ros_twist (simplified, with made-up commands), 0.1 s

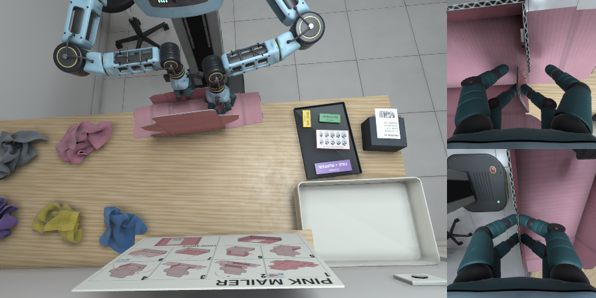R 319 -32 862, 6 0 -100, 100 -1 6, 0, tips 18 -10 129, 19 2 127, -19 4 127, -19 -8 129. L 397 107 857, 16 0 -99, 2 100 0, 56, tips 19 44 130, 19 -28 131, -19 -7 131, -19 5 129. Base. Camera 830 186 1793, -27 -7 -96, 3 100 -9

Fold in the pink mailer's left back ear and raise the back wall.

right_twist: {linear: {x: -0.001, y: -0.008, z: -0.010}, angular: {x: 0.00, y: 0.00, z: 0.00}}
right_gripper: {position: 0.000}
right_thumb: {thumb_x: 0.000, thumb_y: 0.000, thumb_z: 0.000}
right_index: {index_x: 0.000, index_y: 0.000, index_z: 0.000}
right_middle: {middle_x: 0.000, middle_y: -0.010, middle_z: -0.008}
right_ring: {ring_x: 0.000, ring_y: 0.000, ring_z: 0.000}
left_twist: {linear: {x: -0.002, y: -0.007, z: -0.004}, angular: {x: 0.01, y: 0.00, z: -0.12}}
left_gripper: {position: 0.056}
left_thumb: {thumb_x: 0.000, thumb_y: 0.000, thumb_z: 0.000}
left_index: {index_x: 0.000, index_y: 0.000, index_z: 0.000}
left_middle: {middle_x: 0.000, middle_y: 0.000, middle_z: 0.000}
left_ring: {ring_x: 0.000, ring_y: 0.000, ring_z: 0.000}
cmd_vel: {linear: {x: 0.000, y: 0.000}, angular: {z: 0.00}}
